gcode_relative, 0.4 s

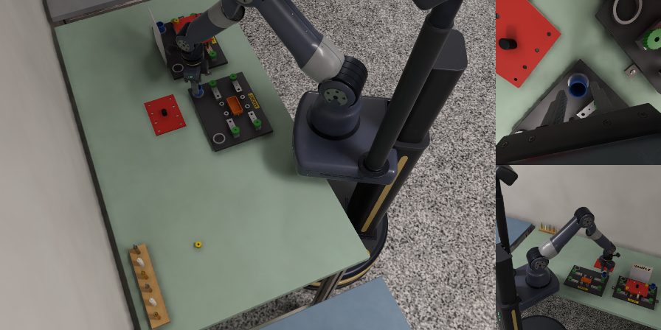R 520 -148 884, 0 0 -100, 0 -100 0, 42. Base. Camera 214 857 2134, 6 -49 -87, -99 -12 -1

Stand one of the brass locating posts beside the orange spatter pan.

G91 G1 X-0.2 Y-0.2 Z42.8
